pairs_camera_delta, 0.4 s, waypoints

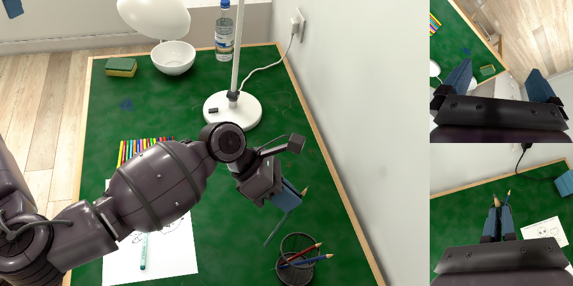R 138 106 764, 73 62 29, -11 53 -84, 7. L -526 -343 1023, 0 68 73, -80 -44 41, 94. Camera 871, 0 -68 -73

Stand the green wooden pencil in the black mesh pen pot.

R: position x=+32 y=+25 z=-35 rotation rx=+8.1 ry=+19.6 rz=+3.2 grip=-7 | L: position x=+0 y=+0 z=+0
